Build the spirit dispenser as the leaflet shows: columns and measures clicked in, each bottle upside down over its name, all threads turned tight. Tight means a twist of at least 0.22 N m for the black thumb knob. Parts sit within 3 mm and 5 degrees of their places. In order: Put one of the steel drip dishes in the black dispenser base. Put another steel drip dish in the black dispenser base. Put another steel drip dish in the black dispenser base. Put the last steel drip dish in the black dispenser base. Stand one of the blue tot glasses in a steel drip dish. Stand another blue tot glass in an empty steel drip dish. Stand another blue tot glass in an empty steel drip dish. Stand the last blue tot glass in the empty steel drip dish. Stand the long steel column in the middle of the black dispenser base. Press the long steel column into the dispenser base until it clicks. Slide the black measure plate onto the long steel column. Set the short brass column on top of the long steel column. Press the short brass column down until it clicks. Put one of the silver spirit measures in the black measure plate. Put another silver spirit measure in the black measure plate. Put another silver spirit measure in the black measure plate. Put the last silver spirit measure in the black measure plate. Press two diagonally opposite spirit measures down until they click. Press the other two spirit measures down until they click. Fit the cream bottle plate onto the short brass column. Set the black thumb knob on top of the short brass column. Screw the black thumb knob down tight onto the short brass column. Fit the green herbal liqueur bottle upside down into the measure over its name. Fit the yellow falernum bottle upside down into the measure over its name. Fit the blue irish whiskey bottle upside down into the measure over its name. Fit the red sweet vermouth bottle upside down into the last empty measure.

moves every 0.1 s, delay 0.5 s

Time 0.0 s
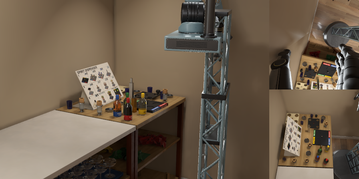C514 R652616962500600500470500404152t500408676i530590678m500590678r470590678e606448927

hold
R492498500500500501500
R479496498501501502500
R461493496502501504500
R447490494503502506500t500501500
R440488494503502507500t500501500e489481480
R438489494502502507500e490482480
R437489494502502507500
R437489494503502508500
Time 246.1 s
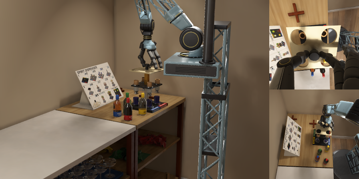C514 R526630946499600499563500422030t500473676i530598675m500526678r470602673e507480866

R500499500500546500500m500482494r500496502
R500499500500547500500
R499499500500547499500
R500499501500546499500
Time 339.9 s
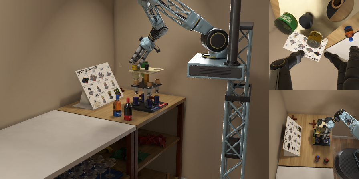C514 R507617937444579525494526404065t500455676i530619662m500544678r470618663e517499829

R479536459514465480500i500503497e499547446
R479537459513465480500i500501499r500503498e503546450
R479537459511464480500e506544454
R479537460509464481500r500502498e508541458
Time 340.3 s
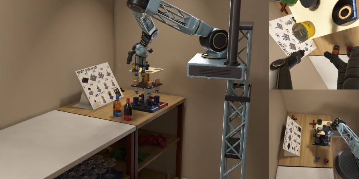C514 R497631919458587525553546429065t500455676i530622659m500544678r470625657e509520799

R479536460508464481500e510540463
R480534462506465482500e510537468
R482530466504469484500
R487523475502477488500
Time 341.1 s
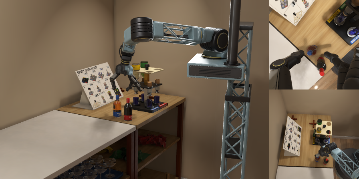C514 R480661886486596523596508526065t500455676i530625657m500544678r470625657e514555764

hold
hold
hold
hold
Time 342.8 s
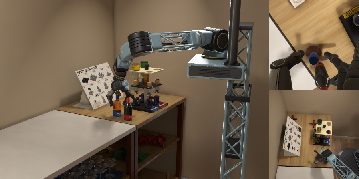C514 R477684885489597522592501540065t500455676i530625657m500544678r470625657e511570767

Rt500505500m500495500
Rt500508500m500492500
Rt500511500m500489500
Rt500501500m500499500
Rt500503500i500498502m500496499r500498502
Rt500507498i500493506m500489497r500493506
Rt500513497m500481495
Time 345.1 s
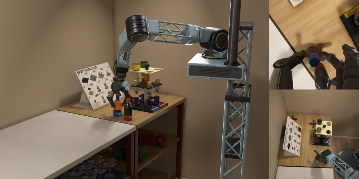C514 R477685885489597521592502540047t500463676i530599675m500534678r470598675e507550780

R492510508484507494500
R497509505493504498500
R499506506505502501500
R498505508517501504500
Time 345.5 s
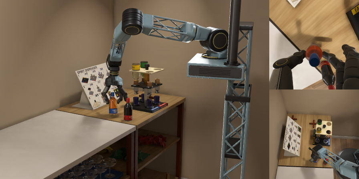C514 R467680890496600497595504529047t500463676i530598675m500534678r470595676e500544803

R497509510526500505500
R497513512531500506500
R497517512534500507500e513535426
R498519511534500507500
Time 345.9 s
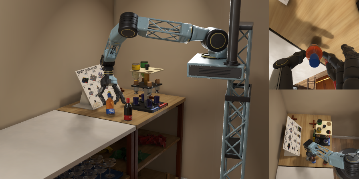C514 R462684894504597476598501519047t500463676i530596676m500534678r470595677e496551823

R498520508533500507500
R499519507532500506500
R499518506528500506500
R499515503523500505500e525557461
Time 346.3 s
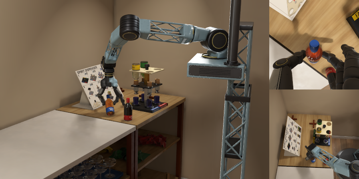C514 R461687901497599512598501518047t500463676i530596676m500534677r470595677e499558799

R500511502517500504500e521545473
R500507501511500502500
R500507501505500501500
hold
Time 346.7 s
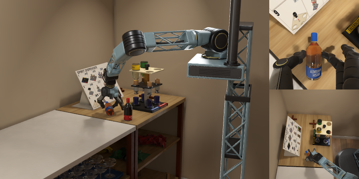C514 R460695905490584554598500519046t500463676i530596676m500533677r470595677e507581775

hold
R500506502t500508498m500488497
Rt500501500m500498500
R500505502t500499500m500500501
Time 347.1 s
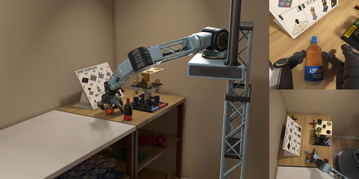C514 R460698906486571569598501518046t500464676i530596676m500533677r470595677e513592768

hold
Rt500499500m500499500
R501504500t500499500m500500499
R503503491500499501500t500496500m500503499
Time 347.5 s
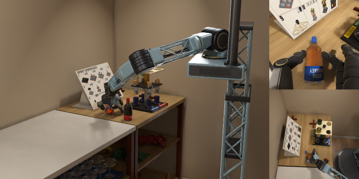C514 R460698906486570570598501518047t500464675i530596676m500534677r470595677e513594767

R504503481t500492500i500513493m500508500r500507497
R506502473500499502500t500491500i500520488r500521487
R506501471500499502500t500495501i500520487r500521487
R505500477500499501500t500498500i500514490r500519487
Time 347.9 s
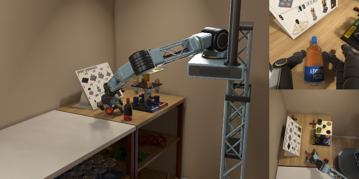C514 R460698906487571570598500518050t500462675i530596676m500536678r470595676e514595767

R503500484i500511491r500515488
R501500492r500508493
Ri500505496
R501500501r500501499
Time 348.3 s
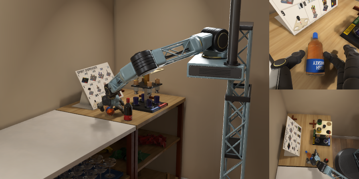C514 R461699900486570570598500520062t500456676i530606671m500542678r470603673e517595762

Ri500501499
hold
R503501500500499501500
R506501500i500503497
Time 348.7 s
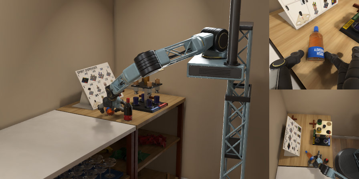C514 R463699893485570570598501521066t500454676i530622659m500544678r470624658e521594756

hold
R501500500500499500500
Ri500505496
hold
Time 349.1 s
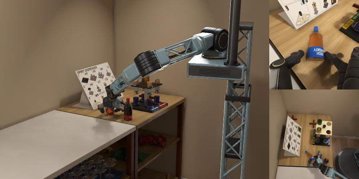C514 R463699893485570569598501521066t500454676i530622660m500544678r470625657e521593756

Rt500502500i500502498m500499500
Rt500505500m500495500
Rt500508500m500492500
Rt500511500m500489500
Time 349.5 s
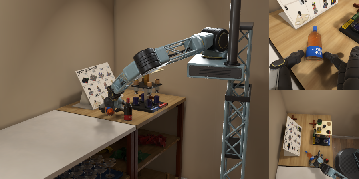C514 R464699893483570569598501522066t500454676i530622660m500544678r470625657e520591756

Rt500503500m500498500
Rt500508499i500497502m500488498r500497503
Rt500519495i500493506m500470491r500493506
Rt500531489i500493506m500454480r500493506
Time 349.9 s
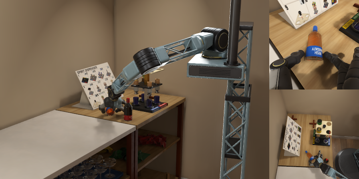C514 R464699893483570569597501522062t500456676i530624657m500541678r470625657e520591757

R500497500499501501500t500532488i500492506m500454479r500492506
R500485501499504504500t500534488i500492506m500452478r500492506
R500470501498508507500i500492506r500492506
R500452500497515514500i500492505r500492505
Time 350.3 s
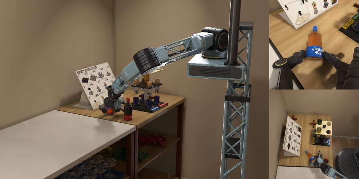C514 R464699893483570569597501522051t500462676i530624658m500536678r470625657e520591757

R500439499495522521500i500492505r500492505
R500433500495526524500i500492505r500492505e512475482
R500432501495527524500i500492505r500492505
R500433501496527524500i500493504r500492504
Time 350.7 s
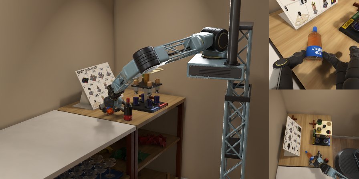C514 R464696893483570569598505519046t500464675i530613666m500534677r470614665e519586756

R500433500496527524500
R504434502496527525500
R507434504496528526500i500498501r500496502
R516437509496529527500
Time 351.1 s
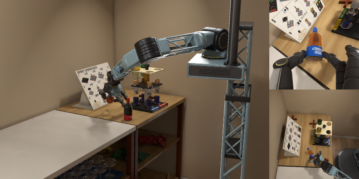C514 R464675893484571569595530491046t500464675i530605671m500534677r470606671e522576752

R523440512496530527500
R532447516496530528500
R539453520496530528500e502489500
R546461524496529526500e500488501
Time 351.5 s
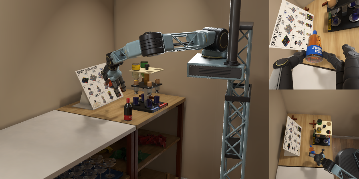C514 R465647893486571569568557455046t500464675i530599675m500534677r470598675e526567747

R550466526497528525500e498484505
R552469526497527524500e496482508
R553470526497527524500e494481512
R553471526498526523500e494478513
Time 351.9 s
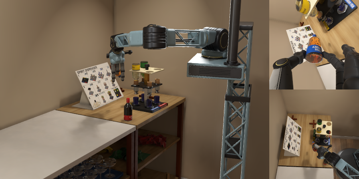C514 R476620898488571569509570430046t500464675i530598676m500534677r470595676e529557745

R554473527498525522500e492476517
R553478527498526523500e489479522
R551486526498528525500
R541501520498529526500
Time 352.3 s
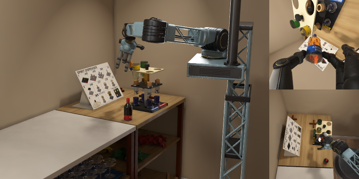C514 R494608908489571570462562431046t500464675i530598676m500534677r470595677e528550747

R529512513498527525500
R515516507499521519500
R505515502499514512500
R501509500499507506500
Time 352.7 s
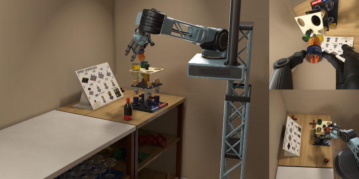C514 R519597920492571570417534455046t500464675i530598676m500534677r470595677e523538757

hold
hold
hold
hold
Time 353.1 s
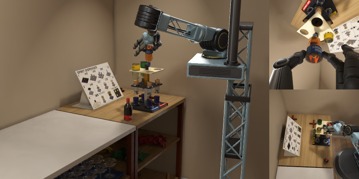C514 R530601925493570571401504487046t500464675i530597676m500534677r470595677e520537762

R500498500495499498500e499487510
R501497501488499497500
R501496502481499497500
R501496503479499497500
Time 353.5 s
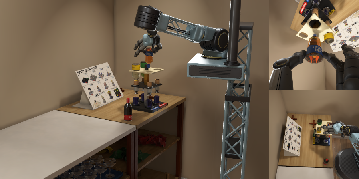C514 R530603925494571570400500491046t500464675i530597676m500534677r470595677e519537763

R501495502482499497500
R501496501487500498500
R500497500493500499500
R500499500
hold
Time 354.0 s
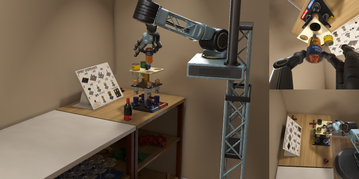C514 R530602925496583556401502489046t500464675i530597676m500534677r470595677e518521776

hold
hold
R500508500498502502500
R500518500496504503500
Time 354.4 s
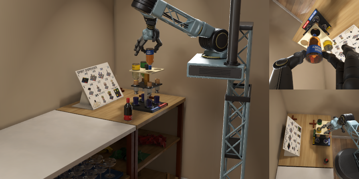C514 R530601925497591542401503488046t500464675i530597676m500534677r470595677e517516784

R501525501496504502500e490508513
R501527500
R500528499
R500527499
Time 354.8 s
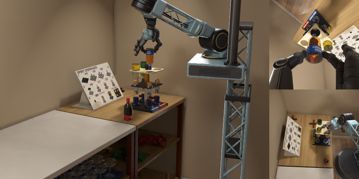C514 R530602925497591542401502488046t500464675i530597676m500534677r470595677e517516784

R501522500
R501516500
R501509499
R501505500
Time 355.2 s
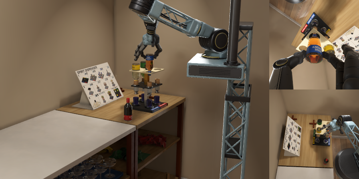C514 R530614925497592538400500492046t500464675i530597676m500534677r470595677e513520789

R500502500
hold
hold
hold
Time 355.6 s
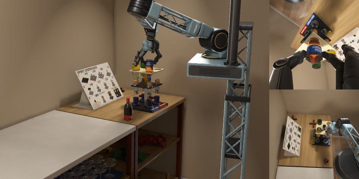C514 R530622925497592538400500493046t500464675i530597676m500534677r470595677e511522791

R500500500
R500503500
R501504500
R501505500
R501505500
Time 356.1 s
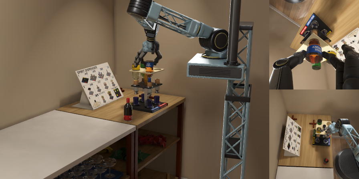C514 R530623925497592538400500492046t500464675i530597676m500534677r470595677e510523791

R500505500
R500505500
R500505500
R501505500
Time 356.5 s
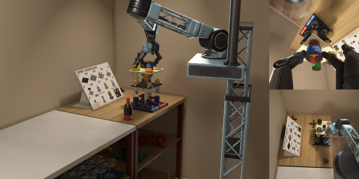C514 R530624925497592538400500492046t500464675i530597676m500534677r470595677e510523791

R500505500
R500505499
R500505499
R501503500
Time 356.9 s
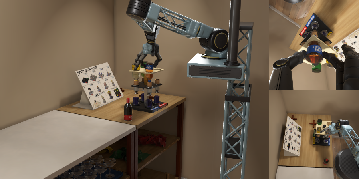C514 R530627925497592538400500492046t500464675i530597676m500534677r470595677e509525792

R501501500e499503500
Re499503499
hold
hold
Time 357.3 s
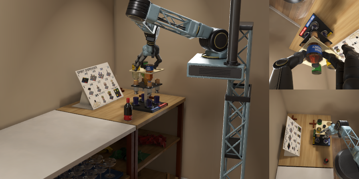C514 R530630925497592538400500493046t500464675i530597676m500534677r470595677e508526793

hold
Rt500525492m500461485
Rt500509498m500486497
Rt500499500m500500501
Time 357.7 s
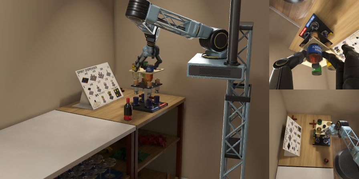C514 R531630925497592538400499492046t500464675i530597676m500534677r470595677e508527793

Rm500501500
Rt500499500
R500497500
R500486500499500501500t500497500m500501500
R500474499497502503500t500493500i500509495m500506500r500510495e507483500
R499468494492509511500t500491500i500516491m500508500r500517491e510473509
R496471487486516519500t500494500i500516490m500506500r500523486e514459520
